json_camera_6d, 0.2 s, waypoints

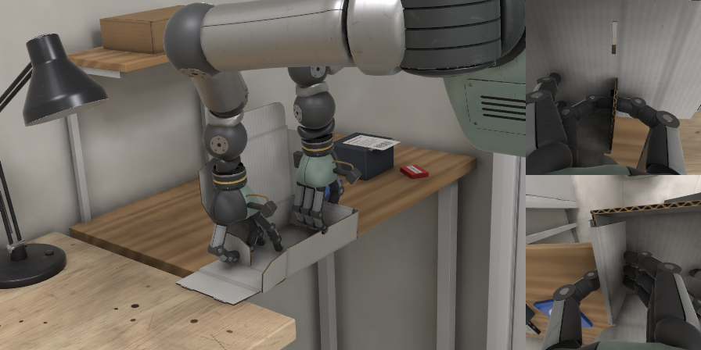R 120 84 1567, 11 89 45, -65 41 -65, 22, tips 0 -18 144, 23 24 146, 0 22 146, -23 21 146. L -43 153 1457, 10 93 36, -69 32 -65, 0, tips 0 10 127, 23 -80 144, 0 -5 130, -23 -81 144. Base. Camera 616, -6 -95 -32
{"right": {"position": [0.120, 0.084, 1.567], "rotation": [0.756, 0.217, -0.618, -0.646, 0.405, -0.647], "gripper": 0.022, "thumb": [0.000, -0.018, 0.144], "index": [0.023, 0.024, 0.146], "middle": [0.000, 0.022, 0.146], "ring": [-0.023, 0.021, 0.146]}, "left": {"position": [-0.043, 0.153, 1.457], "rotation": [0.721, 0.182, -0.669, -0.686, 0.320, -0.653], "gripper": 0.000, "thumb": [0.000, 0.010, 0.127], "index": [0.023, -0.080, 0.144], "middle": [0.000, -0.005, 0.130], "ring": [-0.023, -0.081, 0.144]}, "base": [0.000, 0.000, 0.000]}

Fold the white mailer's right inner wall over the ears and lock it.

{"right": {"position": [0.121, 0.083, 1.568], "rotation": [0.751, 0.217, -0.624, -0.651, 0.403, -0.643], "gripper": 0.005, "thumb": [0.000, -0.011, 0.142], "index": [0.023, 0.020, 0.145], "middle": [0.000, 0.016, 0.144], "ring": [-0.023, 0.011, 0.144]}, "left": {"position": [-0.042, 0.165, 1.459], "rotation": [0.723, 0.174, -0.669, -0.685, 0.306, -0.661], "gripper": 0.000, "thumb": [0.000, -0.004, 0.117], "index": [0.023, -0.078, 0.145], "middle": [0.000, 0.019, 0.110], "ring": [-0.023, -0.078, 0.145]}, "base": [0.000, 0.000, 0.000]}
